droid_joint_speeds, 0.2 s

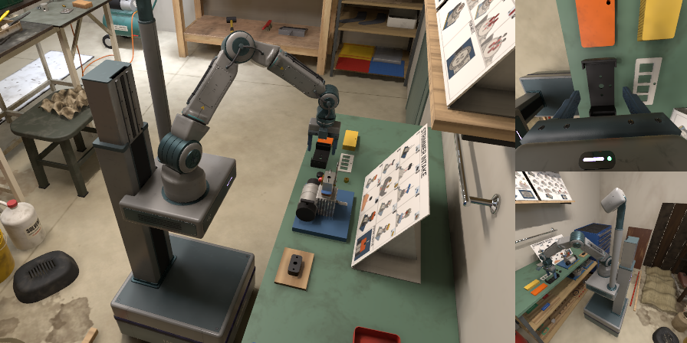R joints -69 41 -45 98 35 56 99, 473 328 46, -1 1 -100, 100 4 -1, 80. Torso joints 384. Base. Camera 621 -967 987, -23 74 -63, 96 30 0

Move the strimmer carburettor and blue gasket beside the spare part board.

[-0.06, -0.31, -0.06, -0.15, -0.66, 0.30, -0.63, 0.28, 0.000, 0.000, 0.000, 0.00]
